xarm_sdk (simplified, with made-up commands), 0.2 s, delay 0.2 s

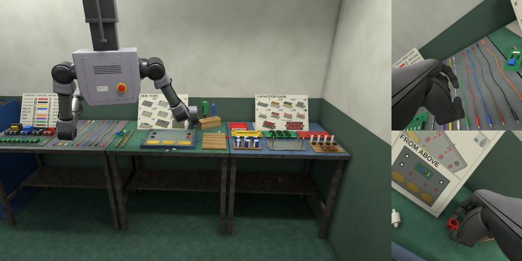R 532 -508 797, 4 -1 -100, 97 -25 4, 9, tips 15 30 124, 22 63 125, 5 45 63, -12 42 56, -28 40 51. L 460 310 1007, 0 0 -100, -100 0 0, 9, tips 15 -30 108, 22 -63 110, 5 -44 74, -11 -40 66, -27 -38 59. Base. Camera -1312 -172 1599, 90 -18 -40, -20 -98 -1
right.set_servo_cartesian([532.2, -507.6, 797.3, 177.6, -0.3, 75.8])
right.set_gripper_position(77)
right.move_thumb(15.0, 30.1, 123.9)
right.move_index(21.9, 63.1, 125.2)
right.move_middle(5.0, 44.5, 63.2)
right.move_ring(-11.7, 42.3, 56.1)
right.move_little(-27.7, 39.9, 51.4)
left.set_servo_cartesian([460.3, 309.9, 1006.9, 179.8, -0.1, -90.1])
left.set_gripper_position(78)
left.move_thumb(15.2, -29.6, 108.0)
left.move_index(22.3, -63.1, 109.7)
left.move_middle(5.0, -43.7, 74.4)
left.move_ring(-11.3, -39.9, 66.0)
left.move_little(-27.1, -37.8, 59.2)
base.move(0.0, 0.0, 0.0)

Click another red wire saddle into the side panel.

right.set_servo_cartesian([532.6, -508.9, 825.1, 177.6, -0.3, 75.8])
right.set_gripper_position(0)
right.move_thumb(18.6, 44.3, 119.8)
right.move_index(20.9, 49.3, 120.3)
right.move_middle(5.0, 44.6, 63.1)
right.move_ring(-11.6, 41.9, 56.3)
right.move_little(-27.4, 39.6, 51.7)
left.set_gripper_position(77)
left.move_thumb(15.1, -29.4, 108.0)
left.move_index(22.5, -62.2, 109.6)
left.move_middle(5.0, -43.7, 74.5)
left.move_ring(-11.3, -39.9, 66.1)
left.move_little(-27.2, -37.1, 58.8)
